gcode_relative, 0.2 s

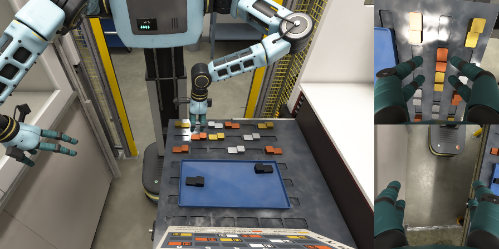R 490 -325 235, -27 22 -94, -2 97 23, 112, tips 19 -66 131, 19 66 131, -19 66 131, -19 -66 131. L 289 116 112, 0 -5 -100, -100 4 -1, 42, tips 18 29 131, 19 -29 131, -19 -29 131, -19 29 131. Base. Camera 910 37 721, -71 5 -70, 8 100 -1

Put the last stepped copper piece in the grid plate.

T2 G91 G1 X34.3 Y-5.2 Z11.6 A0.0 B0.1 C0.0 S42.4
